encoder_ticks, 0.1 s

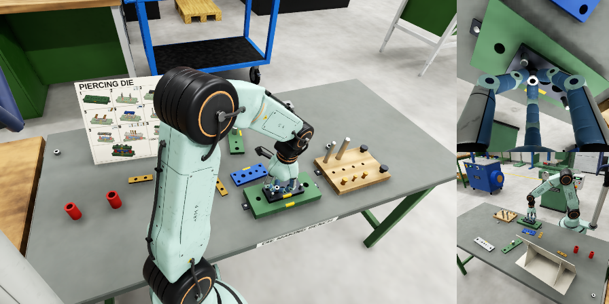R joints 65 9 118 15 49 12, 167 -359 68, 1 0 -100, 5 -100 0, 12, tips 0 -15 146, 12 7 146, -12 7 146. Torso joints 126. Base. Camera -242 -17 759, 64 -25 -73, -33 -94 3
2791,2151,3390,2219,2603,2185,12,0,-15,146,12,7,146,-12,7,146,126,0,0,2048

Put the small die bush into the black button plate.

2793,2162,3390,2229,2598,2174,1,0,-5,142,0,-1,139,1,-1,139,126,0,0,2048
